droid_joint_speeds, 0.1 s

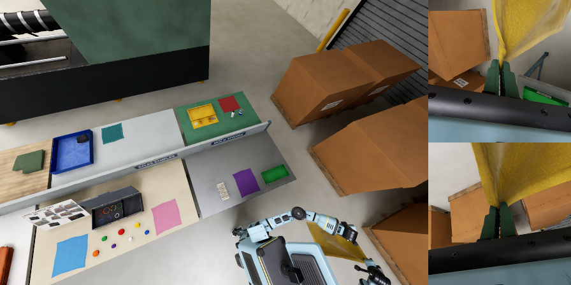R joints 121 23 -70 66 -110 94 -131, 632 -185 569, 62 1 -79, 14 98 11, 4. L joints 127 8 -80 56 -104 90 -58, 630 65 567, 61 -1 -79, -76 26 -59, 5. Torso joints 502. Base. Camera -382 528 1829, 20 40 -90, 94 -34 6

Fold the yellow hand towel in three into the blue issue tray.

[0.00, 0.02, 0.00, 0.02, 0.00, 0.01, 0.01, 0.94, 0.00, 0.00, 0.00, 0.02, 0.00, 0.01, 0.01, 0.94, 0.000, 0.293, 0.005, 0.00]
